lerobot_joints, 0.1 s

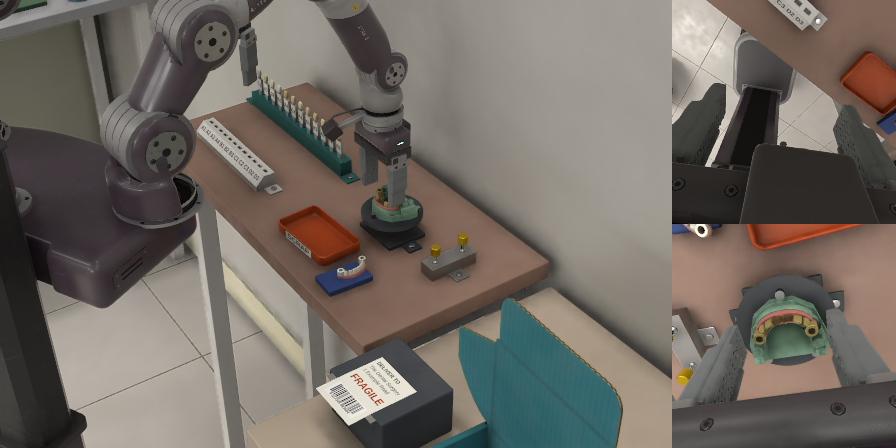R joints 25 34 19 98 0 29 3, 422 -359 98, 0 0 -100, 46 89 0, 69. L joints -36 30 -2 96 0 55 36, 409 -62 254, 0 0 -100, 0 -100 0, 94. Torso joints 914. Base. Camera -865 -1059 1061, 69 43 -58, 50 -86 -4
{"right_j1.pos": 25.1, "right_j2.pos": 34.0, "right_j3.pos": 18.9, "right_j4.pos": 98.2, "right_j5.pos": -0.2, "right_j6.pos": 28.9, "right_j7.pos": 2.7, "right_grip.pos": 73, "left_j1.pos": -35.7, "left_j2.pos": 30.0, "left_j3.pos": -1.6, "left_j4.pos": 96.3, "left_j5.pos": 0.0, "left_j6.pos": 55.3, "left_j7.pos": 35.7, "left_grip.pos": 100, "t1.pos": 913.7, "forward.pos": 0.0, "left.pos": 0.0, "turn_left.pos": 0.0}

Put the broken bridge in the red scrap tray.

{"right_j1.pos": 25.1, "right_j2.pos": 34.3, "right_j3.pos": 19.0, "right_j4.pos": 98.1, "right_j5.pos": -0.1, "right_j6.pos": 28.6, "right_j7.pos": 2.5, "right_grip.pos": 73, "left_j1.pos": -35.7, "left_j2.pos": 30.0, "left_j3.pos": -1.6, "left_j4.pos": 96.2, "left_j5.pos": 0.0, "left_j6.pos": 55.3, "left_j7.pos": 35.7, "left_grip.pos": 100, "t1.pos": 913.6, "forward.pos": -0.1, "left.pos": 0.0, "turn_left.pos": 0.0}
